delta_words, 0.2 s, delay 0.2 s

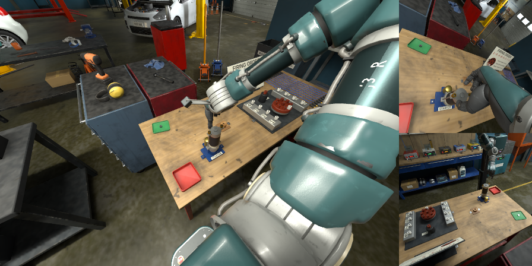R 41 416 416, 0 100 -1, -6 1 100, 29, tips 15 16 125, 16 76 126, 6 44 75, -10 40 66, -21 39 60. Base. Head -38 50. Camera 1552, 0 77 64, 100 0 0

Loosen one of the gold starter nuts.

R right 2 down 22 away 1 cw 44 tipright 1 close 22t501517497i501479496m500500499r500500500l500500499 B500500500 E501500
